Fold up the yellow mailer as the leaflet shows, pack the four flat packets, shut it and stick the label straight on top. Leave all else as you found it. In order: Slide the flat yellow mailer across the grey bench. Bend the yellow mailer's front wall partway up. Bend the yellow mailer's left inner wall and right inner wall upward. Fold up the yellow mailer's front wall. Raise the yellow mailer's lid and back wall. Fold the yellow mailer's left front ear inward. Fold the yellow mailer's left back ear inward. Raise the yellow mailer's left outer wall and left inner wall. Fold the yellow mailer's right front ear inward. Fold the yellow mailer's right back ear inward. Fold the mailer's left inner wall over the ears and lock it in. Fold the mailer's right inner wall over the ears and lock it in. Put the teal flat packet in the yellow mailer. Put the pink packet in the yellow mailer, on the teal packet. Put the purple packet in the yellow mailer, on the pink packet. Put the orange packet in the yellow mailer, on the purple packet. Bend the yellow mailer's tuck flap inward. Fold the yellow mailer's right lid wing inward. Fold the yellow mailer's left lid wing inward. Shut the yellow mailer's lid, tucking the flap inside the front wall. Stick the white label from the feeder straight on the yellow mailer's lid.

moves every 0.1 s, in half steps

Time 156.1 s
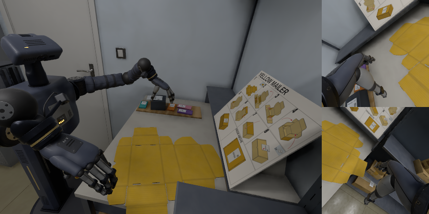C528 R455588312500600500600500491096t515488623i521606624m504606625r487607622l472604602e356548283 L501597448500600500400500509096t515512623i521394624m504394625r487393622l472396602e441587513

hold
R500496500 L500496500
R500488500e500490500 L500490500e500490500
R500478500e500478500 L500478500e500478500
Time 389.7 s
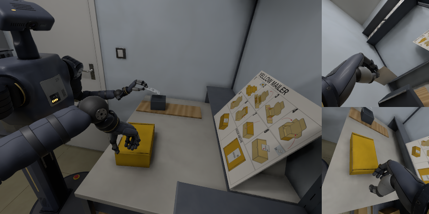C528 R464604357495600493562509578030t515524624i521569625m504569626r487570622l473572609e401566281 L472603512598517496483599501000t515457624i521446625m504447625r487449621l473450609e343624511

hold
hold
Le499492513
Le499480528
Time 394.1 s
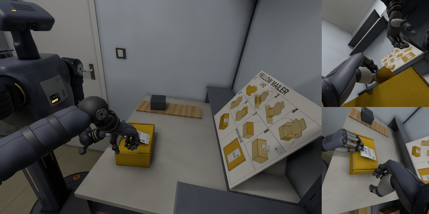C528 R464604356495600493562509578030t515524624i521569625m504569626r487570622l473572609e401566281 L460616394598519495481598501000t515458624i521446625m504447625r487449621l473450609e365643465

R501500504 L497506500501500524500
R506506518498496501500 L498504501500500517500
R514512539495490504500 L498502501502500509500e496500498
R528522579492480506500
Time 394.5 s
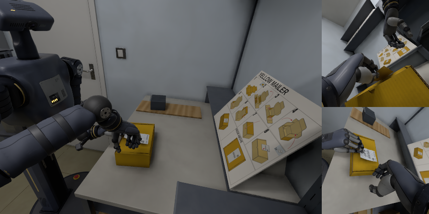C528 R465605360494599492559510580030t515524624i521569625m504569626r487570622l473572609e406567284 L459617394594534495466594502000t515458624i521446625m504447625r487449621l473450609e360642462

R540532612489472505500
R540542619488470507500e608510597
R532542608489476505500 L501500502
R516538573494486502500
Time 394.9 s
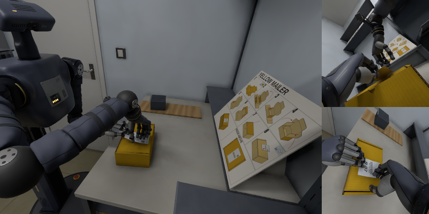C528 R473614384491598482541520589030t515524624i521569625m504569626r487570622l473572609e428569303 L460617394594534496466594502000t515458624i521446625m504447625r487449621l473450609e360642462

R503536538
R496534515
R496528508
R496518505
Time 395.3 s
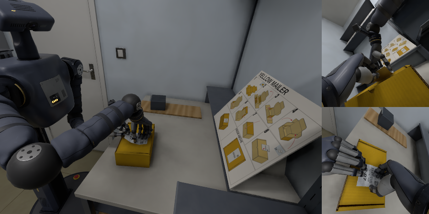C528 R473620390492598481539520590029t515524624i521566624m504569626r487570622l473572609e431573308 L460617394594534496466594502000t515459624i521447624m504447625r487449621l473450609e360642462

hold
R498510497498498501500i501506502
Ri501508502m500501500
Ri501509502
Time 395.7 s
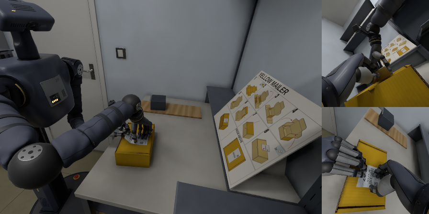C528 R473620390492598482538520590028t515524624i521564624m504569625r487570622l473572609e431573308 L460617394594534495466594502000t514459624i521447624m504447625r487449621l473450609e360642462

Ri500510502 Lt501492498i500504499
L500496500t500497499i500501499m500502499
Ri500511502 L500492500t500501500i500499500m500499500r500499500l500499500
Ri501512502 L503490500t500501500i500497500m500497500r500498500l500498500
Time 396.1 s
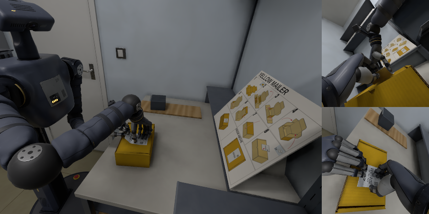C528 R473620390492598482538520590028t515524624i521565624m504569625r487570622l473572609e431573308 L460617394594534495466594502000t514461625i521447624m504447625r487449621l473450609e360642461

Ri501513502 L503492500t500498499i500499500m500499500r500499500l500499500
L500494500t501498499i500499500m500498500r500498500l500498500
Ri501513502 L496494501t501503498i500494500m500494500r500492500l499493500
Ri500514502 L480496503t501504498i500493501m500492500r500492500l499488500
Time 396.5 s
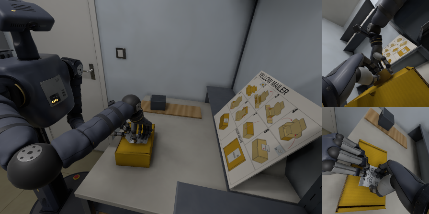C528 R473620390492598482538520590029t515524624i521566624m504569625r487570622l473572609e431573308 L460616394594534496466594502009t514468625i521444624m504444625r487446621l473446609e360642461

L464496504t502502498r500492501l500491500
Ri500514502 L459492508l500493500
Ri500510502 L467490512t502497499
L490482530t500498500r500499500
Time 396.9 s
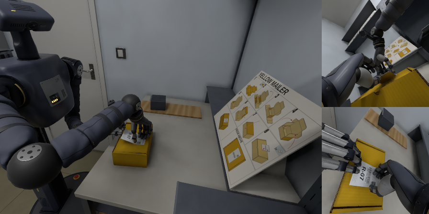C528 R473620390492598482538520590032t515524624i521573626m504569625r487570622l473572609e431573308 L452614396594534495466594502017t516470624i521438625m504438625r487438622l472436609e355642464

Ri501507502 L513474552e494498529
L530468572e518500551
Ri501506501 L541466589e552502581
Ri500505500 L557466605e561498594
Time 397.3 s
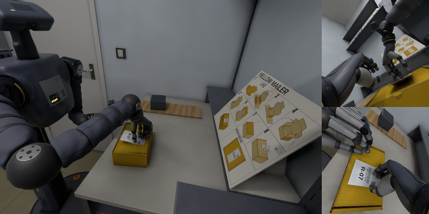C528 R473620390493598482538519590032t515524624i521572627m504569625r487570622l473572609e431573308 L457607411594534495466594502016t515469624i521438625m504438625r487437622l472435609e359642475

L569470618t500501500i500499500m500499500r500499500l500499500e543490585
Ri500505500 L566478623
Ri500505501 L557488625500500503500t500504500i500495500m500496500r500496500l500496500
Ri501504501 L553492630500500507500i500496500r500496500
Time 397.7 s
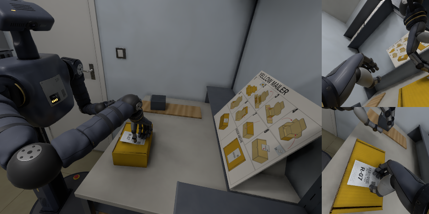C528 R473620390492598482538519590032t515524624i521572626m504569625r487570622l473572609e431573308 L471602437594535495465594502019t515470624i521436625m504436625r487436622l472433609e366637496

Ri501503501 L551492631500498510500t500504500i500495500m500496500r500496500l500496500
L544494614500498510500t500504500i500496500m500496500r500496500l500497500
Ri500503500 L532494588502500509500
Ri500503500 L518498549i500499500
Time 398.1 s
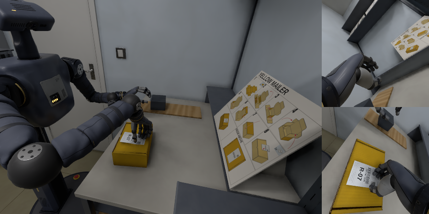C528 R473620391492598482538519590031t515524624i521571626m504569625r487570622l473572609e431573308 L480601461591541494459591503029t515475624i521431625m504431625r487431622l472429609e369625518

L506500515500498503500l500499500e498496507
Ri500502501
R498510494
Ri500501501
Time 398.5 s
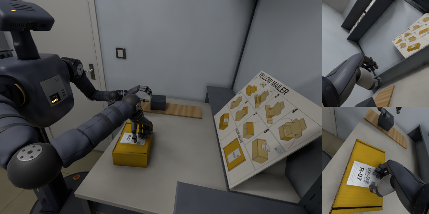C528 R473620391492598482538519590031t515524624i521571626m504569625r487570622l473572609e431573308 L480601463590542495458591502030t515476624i521431625m504430625r487430622l472428609e369624519

Ri501500501
L503502498
L503502498
Ri501500500
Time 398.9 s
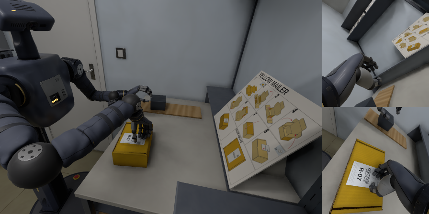C528 R473620391492598482538519590031t515524624i521571626m504569625r487570622l473572609e431573308 L481601463590542495458591502030t515476624i521431625m504430625r487430622l472428609e369625519

hold
Ri500499500
Ri500499500
R504512495
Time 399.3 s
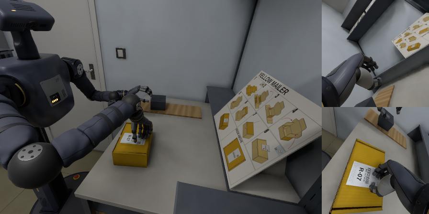C528 R473620391493598482538519590031t515524624i521570626m504569625r487570622l473572609e431573308 L481601463590542495458591502030t515476624i521431625m504430625r487430622l472428609e369625519

R515512494
R523512491i499500500
R527512490
hold
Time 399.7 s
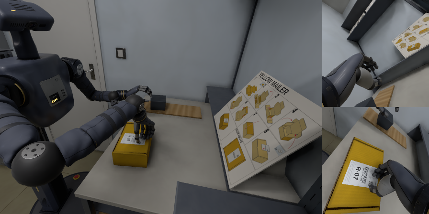C528 R476620390492598482538520590028t515524624i521566625m504568625r487570622l473572609e432573310 L480601463591542495458591502030t515476624i521431625m504430625r487430622l472428609e369625519

R501510494i499505501
R482510496m499503501
R464512499i500506501
R450512500i501506501m500503501
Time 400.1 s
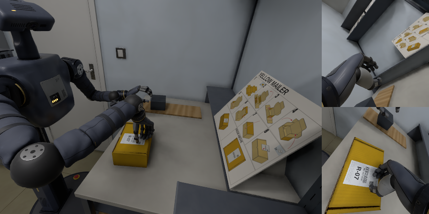C528 R474620390493598482538520590028t515524624i520567625m503568624r487570622l473572609e431573308 L481601463590542495458591502030t515476624i521431625m504430625r487430622l472428609e369625519

R442512498i501507501 L500500500
R440512499i501506502m500503502
R443512500m500503502
R450512500e489498485
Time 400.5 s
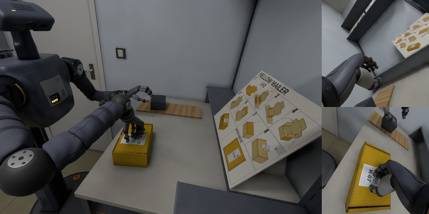C528 R463620391493598482538519590031t515524624i520570625m504570626r487570622l473572609e428574304 L481601463590542495458591502030t515476624i521431625m504430625r487430622l472428609e369625519

R460514500i501505501
R473506497m501502501
R484492495
R494474492i502503500
